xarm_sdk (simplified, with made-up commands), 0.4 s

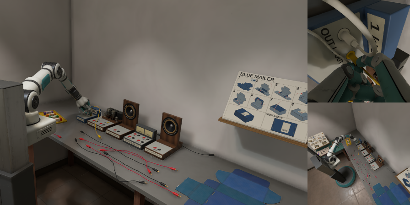R 812 114 77, 38 -46 -80, -2 -87 50, 22, tips 0 23 110, 8 -4 143, -16 -18 82, -6 7 143, -16 -5 147. Base. Camera -771 -934 787, 91 29 -30, 33 -94 9
arm.set_servo_cartesian([812.1, 114.1, 77.2, 148.2, -20.1, 10.6])
arm.set_gripper_position(116)
arm.move_thumb(0.0, 23.2, 109.9)
arm.move_index(7.8, -4.1, 143.2)
arm.move_middle(-15.8, -18.0, 82.0)
arm.move_ring(-6.2, 6.8, 143.3)
arm.move_little(-15.7, -5.1, 146.8)
base.move(0.0, 0.0, 0.0)

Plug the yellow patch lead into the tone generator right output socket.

arm.set_servo_cartesian([812.0, 113.4, 78.0, 148.1, -20.1, 10.6])
arm.set_gripper_position(156)
arm.move_thumb(0.0, 28.3, 99.9)
arm.move_index(17.1, -6.5, 145.0)
arm.move_middle(-12.2, -16.5, 92.8)
arm.move_ring(-10.9, 14.3, 145.1)
arm.move_little(-15.4, -5.0, 146.6)
